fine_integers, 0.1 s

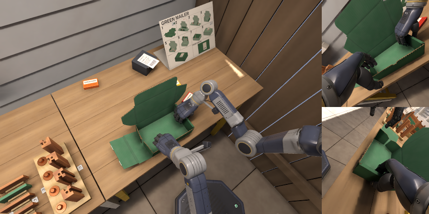R 526 -91 34, -1 -3 -100, 21 98 -4, 10, tips 14 35 125, 21 59 124, 4 59 126, -13 60 121, -27 60 109. L 460 104 125, 9 -2 -100, -98 17 -9, 55, tips 15 -11 125, 21 -80 125, 4 -81 125, -12 -82 122, -27 -90 109. Base. Camera 330 335 896, 33 -39 -86, -67 -74 7
52569,-9110,3361,-3290,-31186,548,960,1417,3451,12460,2056,5910,12408,366,5910,12624,-1280,6026,12139,-2737,6003,10913,46030,10440,12476,-19879,23587,-1150,5506,1480,-1051,12475,2054,-7999,12530,406,-8115,12544,-1244,-8157,12175,-2714,-9045,10877,0,0,0

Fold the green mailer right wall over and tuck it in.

52531,-9041,3301,-3560,-31144,550,1683,1417,3051,12460,2056,6410,12408,366,6311,12624,-1280,6526,12139,-2737,6503,10913,48006,15208,13345,-18586,23900,-2329,3643,1480,-2051,12475,2054,-6799,12530,406,-6915,12544,-1243,-6957,12175,-2725,-9072,10896,16,3,5
